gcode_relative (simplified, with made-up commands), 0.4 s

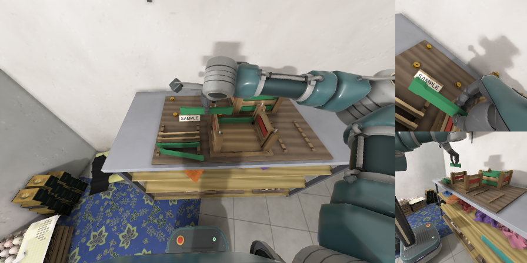R 518 -64 1017, 6 0 -100, 100 0 6, 3, tips 15 37 124, 23 55 125, 7 55 125, -10 42 56, -22 41 51. Base. Camera 130 -28 1358, 63 0 -78, -2 -100 -2

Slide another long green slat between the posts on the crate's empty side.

G91 G1 X-34.0 Y-80.6 Z10.7 A0.1 B-0.2 C0.0 S0.0
